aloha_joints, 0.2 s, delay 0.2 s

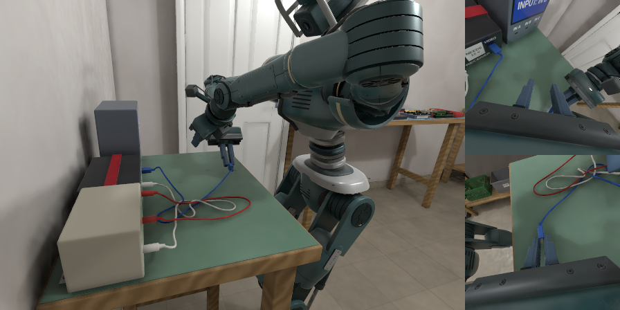R joints 75 54 -98 134 -105 37 -10, 308 -30 941, 4 70 -71, 100 -3 2, 10. L joints 110 43 -117 122 -78 25 16, 407 9 1035, 16 -72 -68, -84 -46 29, 34. Torso joints 418. Base. Camera 557 692 1238, -32 -89 -33, -95 32 5
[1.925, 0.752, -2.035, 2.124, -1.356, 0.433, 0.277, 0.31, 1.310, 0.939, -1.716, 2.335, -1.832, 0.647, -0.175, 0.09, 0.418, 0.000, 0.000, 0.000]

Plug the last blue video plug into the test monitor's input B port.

[1.926, 0.753, -2.033, 2.124, -1.354, 0.435, 0.276, 0.31, 1.398, 0.989, -1.724, 2.320, -1.724, 0.614, -0.502, 0.00, 0.417, 0.000, 0.000, 0.000]
